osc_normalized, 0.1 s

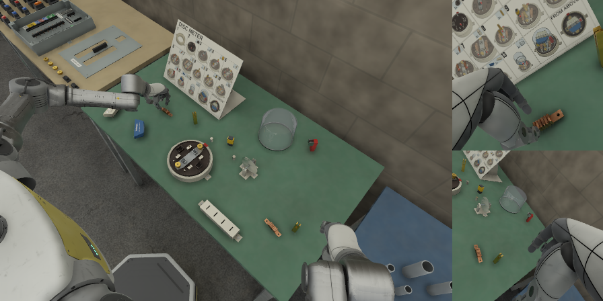R 525 -438 313, 0 0 -100, 87 50 0, 54, tips 11 2 134, 16 99 135, 7 47 80, -11 43 71. L 677 449 48, 0 1 -100, -100 -8 0, 12, tips 15 -30 134, 16 -71 135, 7 -47 80, -11 -43 71. Base. Camera 230 -372 1044, 39 36 -84, 68 -73 1

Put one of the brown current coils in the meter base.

[0.000, 0.000, 0.000, 0.000, 0.000, 0.000, -0.05, 0.000, 0.000, 0.000, 0.000, 0.000, 0.000, 0.000, 0.000, 0.000, 0.000, 0.000, 0.000, 0.005, -0.005, -0.001, 0.000, 0.000, 0.000, 0.77, 0.000, 0.000, 0.000, 0.000, 0.000, 0.000, 0.000, 0.000, 0.000, 0.000, 0.000, 0.000, 0.000, 0.000, 0.000]
